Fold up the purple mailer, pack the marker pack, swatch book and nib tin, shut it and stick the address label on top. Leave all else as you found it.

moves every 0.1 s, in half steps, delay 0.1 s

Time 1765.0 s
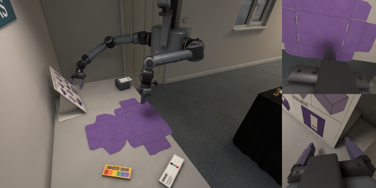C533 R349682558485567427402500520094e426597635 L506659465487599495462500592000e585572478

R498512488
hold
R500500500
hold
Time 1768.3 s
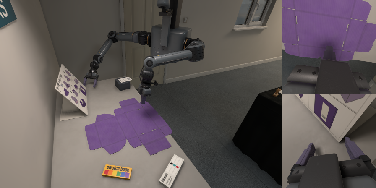C533 R380684563484567427402500521094e432590659 L506659465487599495462500592000e585572478

R494496514
R478488523
R487468539
R502452551502500499500
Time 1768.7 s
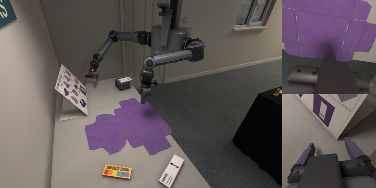C533 R379682568484567427402500521094e433589661 L506659465487599495462500592000e585572478

R521446548509506495500
R537446535519514492460
R543450518524518490460
R547454507527520488460
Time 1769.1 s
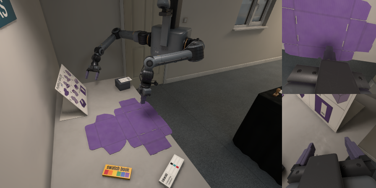C533 R384670577482574435404501528093e440585673 L506659466487599495462500592000e585572478

R548458506527520488460
R547458507528520490460
R547458507530520489460
R544460506527520488460
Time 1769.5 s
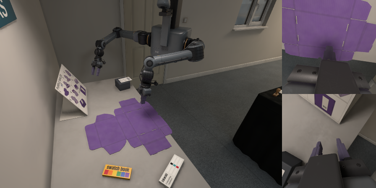C533 R395660579480587455410502543038e442583675 L506659466487599495462500592000e585572478

R537466505522516491469
R527476504517512493500
R514488501510506497500
hold
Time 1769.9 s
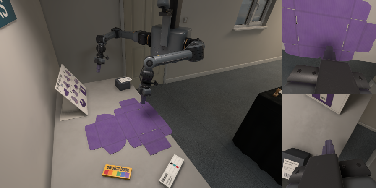C533 R402654580481594470415500553000e438583670 L506659465487599495462500592000e585572478

hold
hold
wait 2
R501500497
hold
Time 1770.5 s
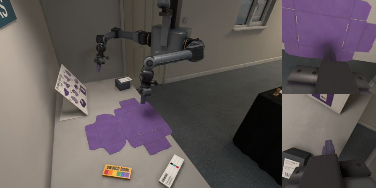C533 R402653580482594471415500553000e437583670 L506659465487599495462500592000e585572478

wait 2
R500498500 L500498500
R500490500e499494498 L500490500e500490500
R500478500e499480498 L500478500e500476500
R500468500e500466500 L500466500e500466500
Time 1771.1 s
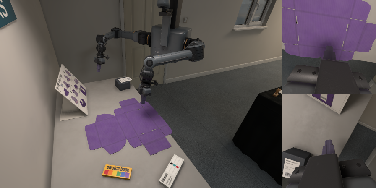C533 R402652580482594471415500553000e437583669 L506658466487599495462500592000e585571478

R500460500e500462500 L500458500e500460500
R501452502e499462498 L500452500e500456500
R500448500e499458498 L500450500e500454500
R499454498e499454498 L500454500e500456500
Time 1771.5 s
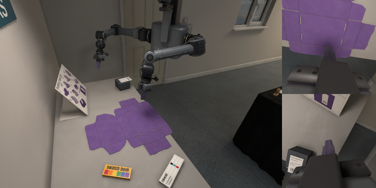C533 R402643580482594471415500553000e437575669 L506649465487599495462500592000e585562478

R500458500e499456498 L500456500e500458500
R501458502e500458500 L500458500e500458500
R500456500e500458500 L500458500e500458500
R500458500e499458498 L500458500e500458500
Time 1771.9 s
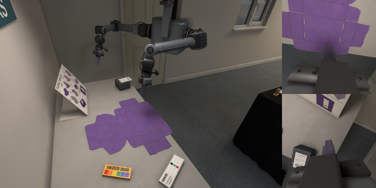C533 R402634580482594471415500553000e437565669 L506640465487599495462500592000e585552478

R500460500e499458498 L500458500e500458500
R500460500e499456498 L500458500e500458500
R500456500e499456498 L500458500e500456500
R500456500e499456498 L500456500e500456500
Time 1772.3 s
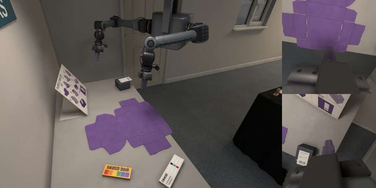C533 R402624580482594471415500553000e437555669 L506629465487599495462500592000e585543478

R500456500e500456500 L500456500e500456500
R500458500e500456500 L500458500e500456500
R500458500e499456498 L500458500e498456501
R500460500e499456498 L500458500e498458501
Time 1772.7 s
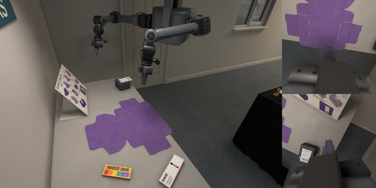C533 R402614580482594471415500553000e437546669 L506619465487599495461500592000e586533478

R500466500e500460500 L500466500e500464500
R500474500e500464500 L500476500e497470499
R500486500e500480500 L500488500
hold
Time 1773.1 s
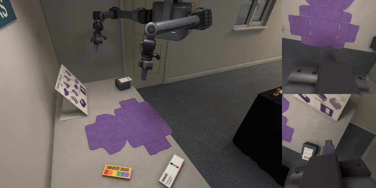C533 R402606580482594471415500553000e437537669 L506612465488599495462500592000e585525478

hold
hold
hold
hold
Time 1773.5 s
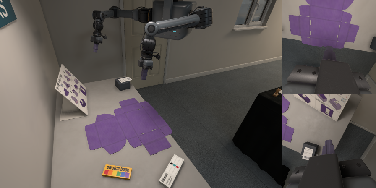C533 R402606580482594471415500553000e437536669 L506611465487599495462500592000e585524478

B501502498
B503509493
B506518486
B510526479
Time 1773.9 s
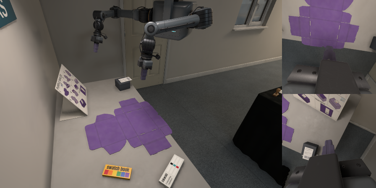C533 R403606580481594471416500554000e439536669 L505611464487599495463500593000e585524477

B513534473
B516542467
B518548461
B521554456
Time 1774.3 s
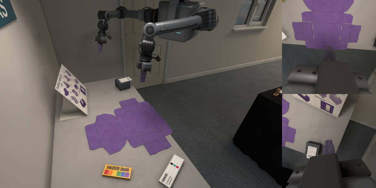C533 R413606581479594473421500561000e454536667 L504611456487599496471500596000e584524463

B523558453
B524560451
B525562450
B525562450
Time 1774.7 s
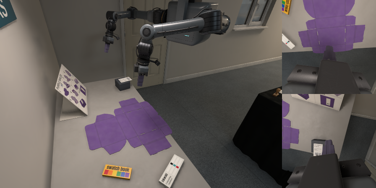C533 R428606581475594476431500572000e481536660 L500611444487599498486500599000e580524440

B525561450
B524559451
B522556454
B520551458
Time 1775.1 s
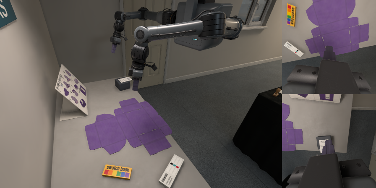C533 R443606578471594480443500582000e507536648 L493611432486599500501500600000e572524415

B517545464
B514539469
B512531475
B509523481
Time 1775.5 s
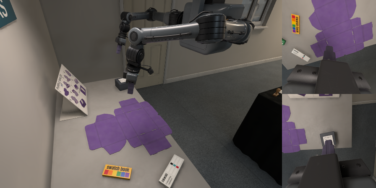C533 R453606575470594484452500588000e526536636 L487611424487599501512500599000e563524398

B505514488
hold
hold
hold
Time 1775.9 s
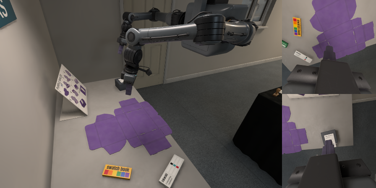C533 R456606574469594484455500589000e532536632 L485611422487599502515500599000e560524392

hold
hold
hold
hold
R510514488 L515514499500498500500
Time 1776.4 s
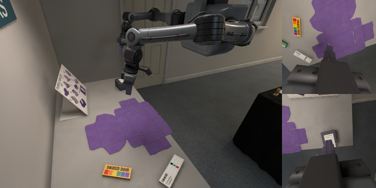C533 R456606574469594485455500589000e532536632 L485611422486599502515500599000e560524392

R521528475501500497500 L532530497500494500500
R532544463502500495500 L547546495501492497500
R539552454502500495500 L556554495503488496500
R544562447503500494500 L568564496503484496500
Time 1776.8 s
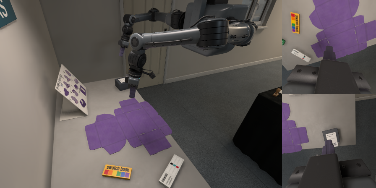C533 R460612569471595485455500589000e530536631 L492617422487599502511500599000e563527388

R550568440504502491500 L577572496502482495500
R551570439506502490500 L578574493502478495500e533538469
R551570439506500490500 L578574493502476495500e529536473
R552570441505500488500 L579574495501476493500
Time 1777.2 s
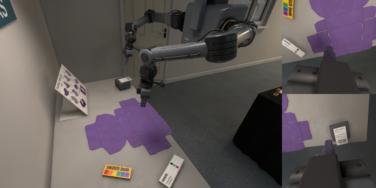C533 R470626556477597489456500590000e521539625 L508632420490600502497498600000e570536381

R552570441505502488500e441522448 L579572495501476493500
R550570440505502488500 L577572496502476495500
R550570437505500488500 L576574494500476496500
R552570441505500488500 L576576494500478496500
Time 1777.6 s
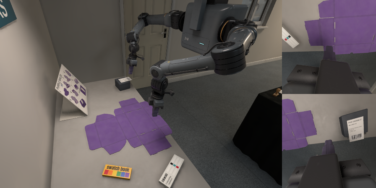C533 R482642543485599493456500590000e508545614 L525649419495600501478498598000e577545376

R551570442505502488500 L574576495500480496500
R550572440505502488500 L568576496500482496500e528538492
R548572441504500491500 L561572495501484497500
R546572446503500494500 L550562496501490497500
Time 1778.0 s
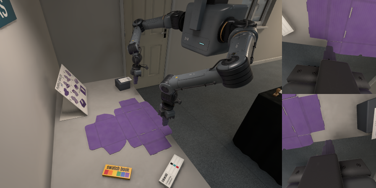C533 R493658529494600497457500590000e498555597 L541666418499600500463499593000e584555373

R544568450503500494500e486548431 L541550496499494498500
R535558459502500495500e491538439 L526536498
R527546465 L515522499
R519532476 L510512502
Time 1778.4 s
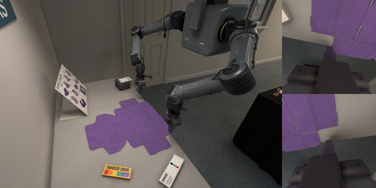C533 R503673518499600500457500590000e494566582 L550677417500600500457500590000e588562373

R515522485
R505512493500500500500
hold
hold
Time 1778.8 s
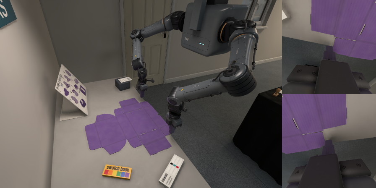C533 R506679514500600500457500590000e495570577 L552679417500600500457500590000e589562373

hold
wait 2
R501500502
R499500503
R499500503
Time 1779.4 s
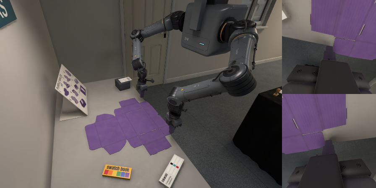C533 R506679515500600500457500590000e495570577 L552679417500600500457500590000e589562373

hold
hold
R502516499 L500516500
R504532500 L501532502
R504538500 L504538503
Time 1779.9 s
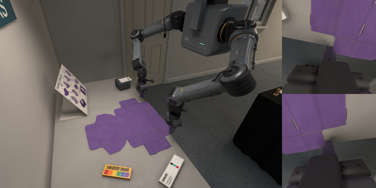C533 R506680515500600500457500590000e495571577 L551680417500600500457500590000e589563373

R500534500 L503534501
R500526500 L500528500
R501520497 L498520501
R504512491 L496510509e489504508
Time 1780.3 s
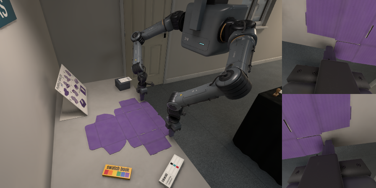C533 R506688515500600500457500590000e496575575 L552688418500600500457500590000e588568376

R509502484 L492502515e484498508
R509500482 L491502518
R506502486 L493500517
R505496488499500498500 L495496516
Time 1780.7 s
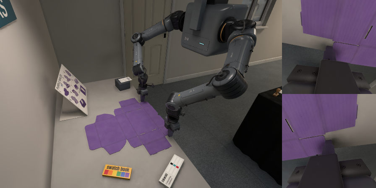C533 R507689512500600501457499590000e497576573 L551689419500600499457501590000e586568377

R505490488 L495492516
R507480487 L491480514
R506468486e491482500 L491468514
R507462483 L491462516
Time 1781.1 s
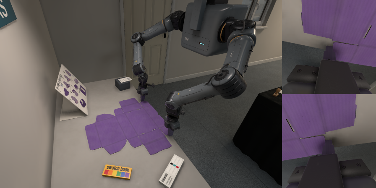C533 R507687513499600502457498590000e496576572 L551687420501600498457502590000e585568377

R506466486 L492464515
R502492499 L498492501
R494522514 L508522485
R493538517 L509538484
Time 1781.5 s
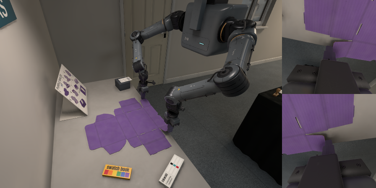C533 R508682511500600501457499590000e495573573 L550682421500600499457501590000e586565376

R495538512 L506538490
R500522496 L497524504
R506506486 L492506515503500501500e488500507
R507488483495502498500 L492488515506500503500e498490496
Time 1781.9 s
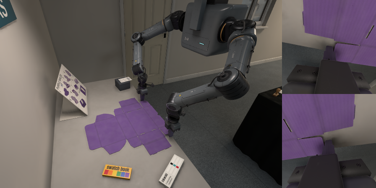C533 R507689513500600500457500590000e497576573 L551689419500600500457500590000e587569377

R506476486487502493500 L492478515512500505500
R509466482479500491500 L491466521521500509500
R512460476473500487500 L487460527527500513500
R517460464467500486500e504478546 L485460535531500515500
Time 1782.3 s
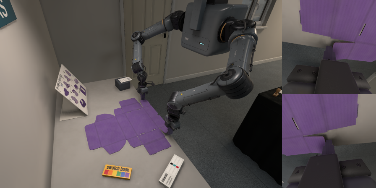C533 R508684511504600493458508590000e497574578 L550685421497600508457491590000e590566374

R521464455468500487500 L480466544531500515500
R524474447477500490500 L476476553524500512500
R524486451485500492500 L477486551515500508500
R522496448 L474496550e475510513
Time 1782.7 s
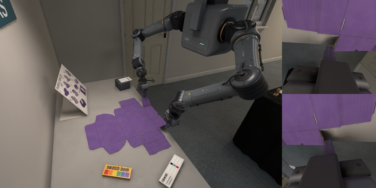C533 R512677503513595473459530586000e497571585 L546677430487595528459470586000e598564370

R523506449 L475506552e461512521
R522516452 L478516548e463520524
R521524459 L480524543e468526526
R519532467 L485532535e473526526
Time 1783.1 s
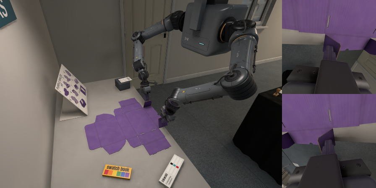C533 R517678491515594470460534585000e497575577 L541678441485594531460466585000e591568374

R514536475 L487536527
R509534482 L493532517
R506526490 L497526511
R503516494 L498516505
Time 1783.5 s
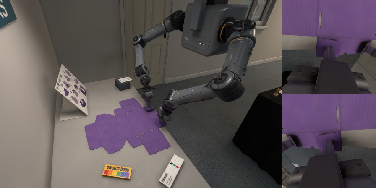C533 R520685485515594470460533585000e498581570 L538685447486594531460466585000e586573380

R501504497 L499504503
R501486502497500499500 L502488499
R498468508 L502468492
R489456522 L509454479
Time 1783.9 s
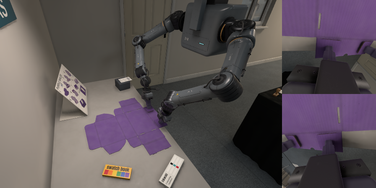C533 R520686485515594470460533585000e499581570 L538686447486594530460466585000e586574380

R483452532502500499500e487462536 L515452465e526460468
R479458541508500502500e487460527 L520458457495500498500e519458472
R476466544514500506500e489468517 L519468451487500493500
R468482542521500509500e487478498 L512484446478500489500
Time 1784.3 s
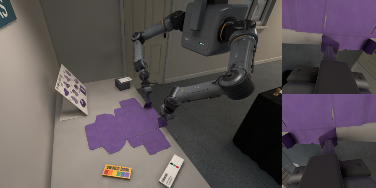C533 R517676492514595471460532586000e496574577 L541676440486595529460468586000e591566374

R458498536524500512500e485484476 L500496439473500487500
R447502533527500513500 L483502430470500486500
R437504526527500513500 L471504425470500486500
R426508514522500511500 L447510426478500493500
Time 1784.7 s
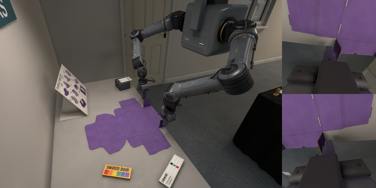C533 R510674500507599485458516589000e494570574 L542674429493599513458485589000e586561374

R416510499515500508500 L427514430487500500500
R410512484e492492455 L415514434491500505500e461498525
R408514476e494492454 L409514439494500506500e460500528
R410514475 L410514441497500506500e464506530
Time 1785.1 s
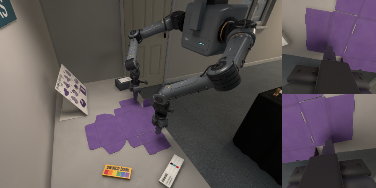C533 R490676501500600500458500591000e491568564 L527677411496600499457500590000e577561379

R411514473 L415514443497500506500e466514534
R414514473 L425512447497500506500e469512535
R417512476 L436510457498500505500e469512535
R428510479 L452508469498500505500e474510527
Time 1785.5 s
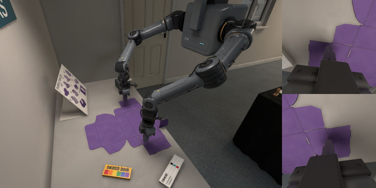C533 R470679495501600500458500591000e491568552 L508680398492600496457500590000e569563387

R443508483 L469506480
R468504490 L485502490
hold
hold
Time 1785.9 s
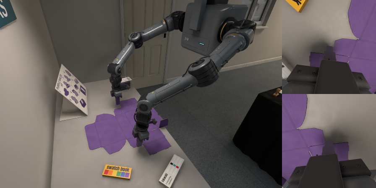C533 R458681491501600500458500591000e493570541 L500681393490599495457500591000e565564392

hold
hold
hold
R489504497
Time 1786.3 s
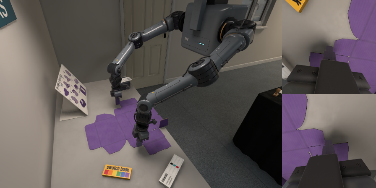C533 R458681491500600500458500591000e493570541 L500681393489599495457500591000e565564392

R478504493
R484502495 L499500498
R495500498
hold
